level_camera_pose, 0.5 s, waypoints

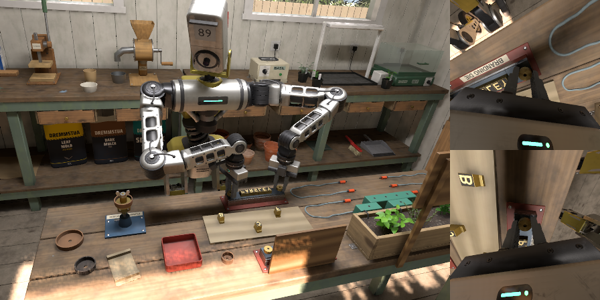R 86 743 1015, 0 100 0, -58 0 82, 24. L 282 741 1072, 0 100 0, 92 0 -38, 25. Base. Camera 1616, 4 48 87, 100 -9 0
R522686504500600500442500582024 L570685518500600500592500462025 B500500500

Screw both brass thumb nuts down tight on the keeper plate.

R521686504500600500436500577039 L571685518500600500600500494040
